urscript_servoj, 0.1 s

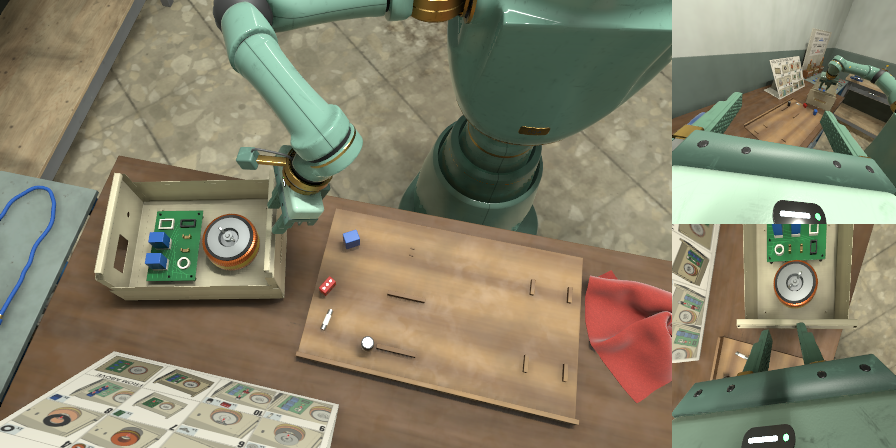R joints 108 77 -93 115 -158 130 60, 442 -471 176, 13 -43 -89, -95 -30 0, 36. L joints 45 40 23 129 -107 101 -38, 403 243 404, 49 -86 -13, -87 -48 -6, 110. Torso joints 302. Camera 755 -316 892, -39 -8 -92, -9 99 -4
servoj([1.8831, 1.3411, -1.6187, 2.0140, -2.7593, 2.2769, 1.0398]) # right
rq_move(172) # right
servoj([0.7884, 0.7046, 0.4053, 2.2535, -1.8641, 1.7632, -0.6686]) # left
rq_move(0) # left
set_torso([0.302])

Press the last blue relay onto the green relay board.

servoj([1.7719, 1.2872, -1.5918, 2.1375, -2.7145, 2.2308, 1.2250]) # right
servoj([0.7898, 0.7049, 0.4052, 2.2541, -1.8642, 1.7635, -0.6671]) # left
